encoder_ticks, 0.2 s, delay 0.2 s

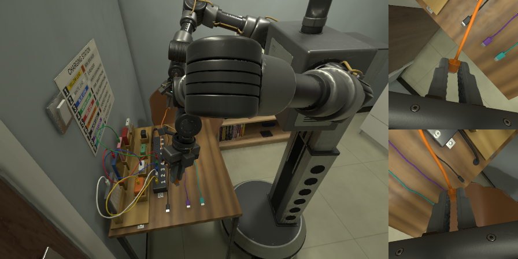R joints 110 11 -123 103 -64 -3 -70, 561 -143 199, 27 -11 -96, 89 -34 29, 11. L joints 117 32 -130 124 -67 -8 -54, 491 299 212, 24 19 -95, -73 -61 -30, 15. Torso joints 785. Base. Camera 405 686 728, 4 -77 -63, -100 -2 -4
3305,2178,652,3226,1319,2017,1257,11,3384,2408,574,3459,1280,1957,1432,15,785,0,0,2048

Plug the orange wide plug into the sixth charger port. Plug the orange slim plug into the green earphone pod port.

3285,2207,697,3118,1423,1922,1356,0,3380,2477,661,3363,1305,1861,1508,0,785,0,0,2048
